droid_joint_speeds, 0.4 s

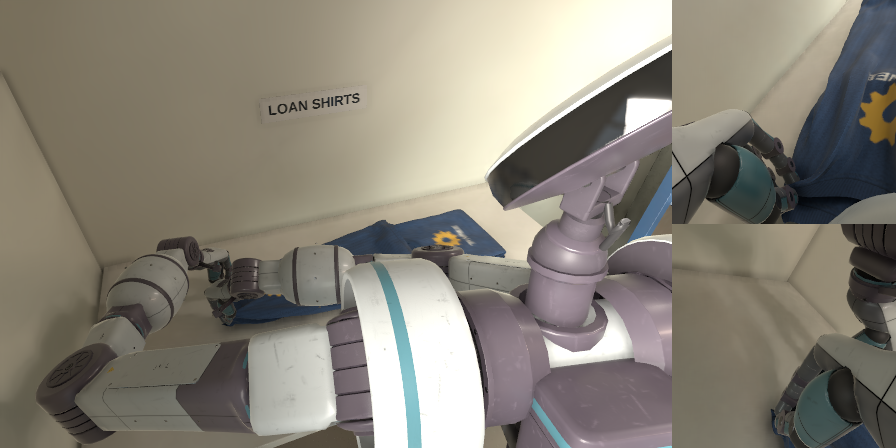R joints 70 -19 -89 63 29 -60 50, 554 504 41, 0 0 -100, 75 66 1, 0, tips 20 54 150, 26 66 153, 6 68 153. L joints 42 63 -40 82 77 -44 -14, 698 533 39, -1 0 -100, -94 33 1, 0, tips 26 -52 151, 36 -70 154, 6 -69 153. Torso joints 538. Base. Camera -223 288 959, 78 -10 -62, -13 -99 -1

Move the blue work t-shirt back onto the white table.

[0.00, 0.00, 0.00, 0.00, 0.00, 0.00, 0.00, 1.00, 0.000, 0.000, 0.000, 0.000, 0.000, 0.000, 0.000, 0.000, 0.000, 0.00, 0.00, 0.00, 0.00, 0.00, 0.00, 0.00, 1.00, 0.000, 0.000, 0.000, 0.000, 0.000, 0.000, 0.000, 0.000, 0.000, 0.000, -0.010, 0.032, 0.000]
